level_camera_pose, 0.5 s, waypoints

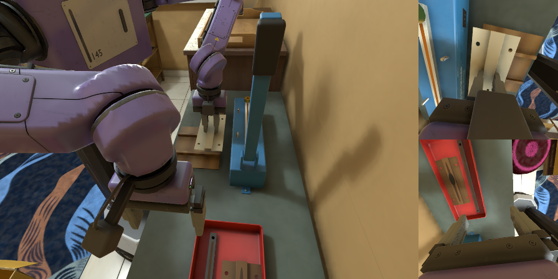R -80 329 170, 0 100 0, -99 0 12, 94. L -12 440 541, 0 100 0, -99 0 12, 23. Base. Camera 524, -3 67 74, 100 4 0
R480582293500600500401500512094 L497610385500600500401500512023 B500500500

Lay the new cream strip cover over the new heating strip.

R480582293500600500401500513094 L522598389500600501401500511015
